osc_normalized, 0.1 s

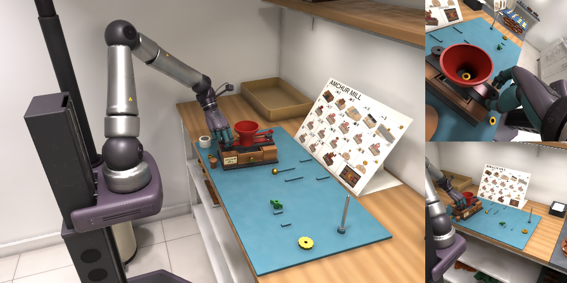R 432 163 108, 14 1 -99, 9 -100 0, 37, tips 20 18 125, 24 70 126, 6 70 125, -10 41 66, -21 39 60. Base. Camera 113 -862 748, 22 83 -51, 96 -28 -5

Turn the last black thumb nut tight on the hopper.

[0.013, -0.005, 0.001, 0.000, 0.000, 0.000, 0.36, -0.007, 0.004, 0.000, 0.000, 0.000, 0.000, 0.000, 0.000, 0.000, 0.000, 0.000, 0.000, 0.000, 0.000, 0.000, 0.000, 0.000, 0.000]
